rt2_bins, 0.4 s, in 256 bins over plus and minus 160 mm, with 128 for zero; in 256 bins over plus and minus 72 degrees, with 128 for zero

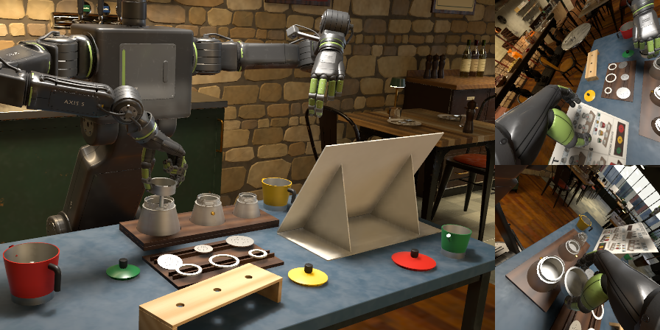R 327 -87 152, 1 2 -100, -12 99 2, 57, tips 15 11 124, 24 83 126, 6 83 126, -10 40 63, -21 39 57. L 470 253 332, -1 0 -100, -64 77 1, 63, tips 15 -7 125, 24 -86 125, 7 -86 125, -10 -40 66, -22 -39 60. Base. Camera 1501 -795 567, -75 61 -26, 62 78 6

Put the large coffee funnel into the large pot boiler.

0 92 146 115 127 127 148 144 127 128 128 128 127 128 128 126 127 128 128 128 128 128 128 128 128 128 128 128 128 87 128 128 128 128 128 128 128 128 128 128 128 128 128 128 128 128 128 128
